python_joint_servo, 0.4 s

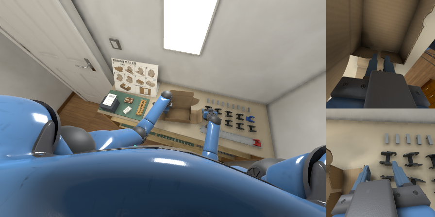R joints 13 -5 90 9 -40 -24, 545 -299 924, 71 -6 -70, 5 -99 14, 59. L joints -22 15 75 0 -91 -65, 493 47 916, -1 0 -100, -100 -6 1, 20. Torso joints 845. Base. Head 9 63. Camera 87 9 1751, 45 7 -89, 15 -99 0
right.servo_j([0.223, -0.091, 1.570, 0.158, -0.696, -0.413])
right.gripper.move(0.059)
left.servo_j([-0.382, 0.270, 1.317, 0.007, -1.597, -1.127])
left.gripper.move(0.020)
torso.move(0.845)
base.move(0.000, 0.000, 0.000)
head.move(0.151, 1.099)

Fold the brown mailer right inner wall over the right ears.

right.servo_j([0.060, -0.127, 1.754, -0.019, -0.840, -0.165])
right.gripper.move(0.060)
left.servo_j([-0.380, 0.279, 1.270, 0.008, -1.555, -1.128])
left.gripper.move(0.021)
torso.move(0.844)
